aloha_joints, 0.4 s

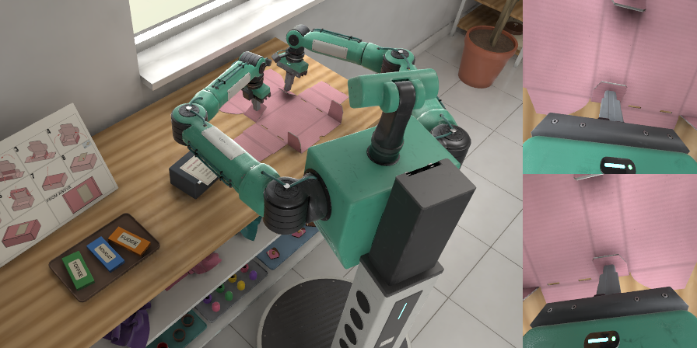R joints 88 20 -93 55 100 -84 -77, 755 -140 41, -8 15 -99, 93 36 -2, 0. L joints 87 18 -91 74 90 -77 -13, 696 19 44, 7 -17 -98, -93 -36 0, 0. Torso joints 553. Base. Camera -606 701 1293, 59 -33 -74, -43 -90 5
[1.517, 0.307, -1.594, 1.295, 1.567, -1.337, -0.219, 0.00, 1.537, 0.346, -1.632, 0.959, 1.751, -1.468, -1.344, 0.00, 0.553, 0.000, 0.000, 0.000]

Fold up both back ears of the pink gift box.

[1.514, 0.284, -1.608, 1.269, 1.568, -1.325, -0.219, 0.00, 1.549, 0.340, -1.678, 0.973, 1.781, -1.436, -1.332, 0.00, 0.546, 0.000, 0.000, 0.000]
